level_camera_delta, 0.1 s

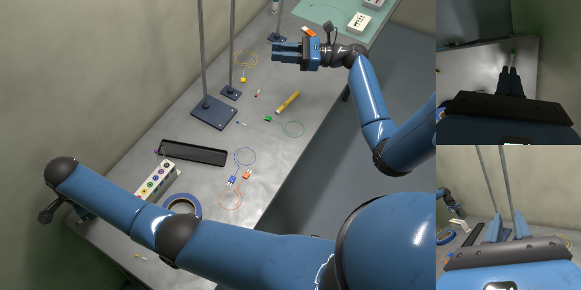R 163 738 799, -99 1 12, 12 0 99, 28. L -344 914 374, -1 100 0, -61 -1 79, 4. Base. Camera 946, -1 84 54, 100 1 0

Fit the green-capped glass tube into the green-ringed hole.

R500500500 L500481502498503508501 B500500500
